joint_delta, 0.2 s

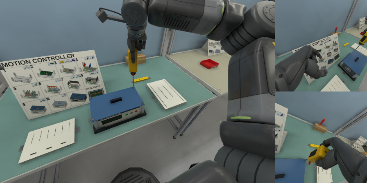R joints 128 38 -101 100 81 -92 82, 518 -188 285, 1 0 -100, 91 -41 1, 36, tips 14 21 124, 24 72 125, 6 73 125, -10 43 56, -22 42 51. L joints 110 58 -86 65 131 -76 4, 547 314 305, -22 -60 -77, -94 33 0, 30, tips 15 -15 124, 15 -78 126, 6 -44 74, -10 -40 66, -22 -38 59. Torso joints 269. Base. Camera 101 -31 501, 65 -29 -70, -38 -92 2

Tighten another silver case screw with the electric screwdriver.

R504502486506502511506484t501525494i499489498m499487496r500500500l501500500 L500500500500500500500499t500501500i500500500m500500499r500500500l501500500 B500500500
